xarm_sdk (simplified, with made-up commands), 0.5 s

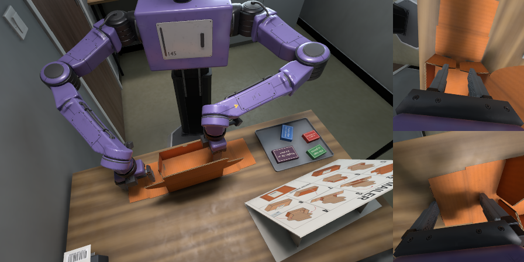R 553 -209 854, -1 3 -100, -26 97 3, 94. L 477 80 918, 1 0 -100, 96 27 1, 46. Base. Camera 839 37 1579, -57 -2 -82, 3 100 -5
right.set_servo_cartesian([552.8, -209.4, 854.4, 178.1, -0.2, -165.0])
right.set_gripper_position(850)
left.set_servo_cartesian([477.3, 79.9, 917.7, 179.6, 0.1, 105.6])
left.set_gripper_position(412)
base.move(0.0, 0.0, 0.0)

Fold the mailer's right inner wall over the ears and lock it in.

right.set_servo_cartesian([553.5, -205.8, 864.9, 177.6, -0.3, -164.9])
left.set_servo_cartesian([476.6, 81.0, 908.7, 180.0, 0.0, 105.5])
left.set_gripper_position(421)
